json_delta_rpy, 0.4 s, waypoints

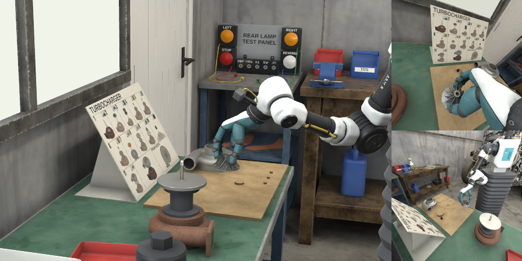R 415 -424 156, 30 6 -95, 20 -98 0, 44, tips 16 15 125, 23 73 125, 7 76 125, -10 42 56, -22 42 51. Base. Camera 1161 1075 655, -39 -89 -25, -92 40 2

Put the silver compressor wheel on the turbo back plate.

{"arm": {"position": {"x": 116.4, "y": 88.7, "z": 71.7}, "rotation": {"roll": -0.3, "pitch": 0.0, "yaw": 10.4}, "grip": 0.31, "thumb": {"thumb_x": 0.8, "thumb_y": 15.7, "thumb_z": -2.1}, "index": {"index_x": -0.8, "index_y": -6.4, "index_z": -1.0}, "middle": {"middle_x": -0.1, "middle_y": -8.7, "middle_z": -2.1}, "ring": {"ring_x": -0.2, "ring_y": 0.2, "ring_z": -0.1}, "little": {"little_x": 0.5, "little_y": -0.4, "little_z": 0.2}}, "base": {"forward": 0.0, "left": -0.1, "turn_left": 0.0}}
